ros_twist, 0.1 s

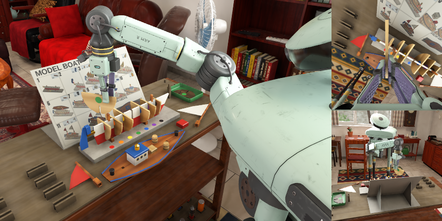R 707 275 229, 0 1 -100, 80 -60 0, 5. Base. Camera -100 396 653, 80 -33 -51, -37 -93 2

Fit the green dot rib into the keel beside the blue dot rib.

twist: {linear: {x: 0.090, y: -0.208, z: 0.005}, angular: {x: -0.01, y: 0.02, z: -0.95}}
gripper: {position: 0.000}
cmd_vel: {linear: {x: 0.000, y: 0.000}, angular: {z: 0.00}}
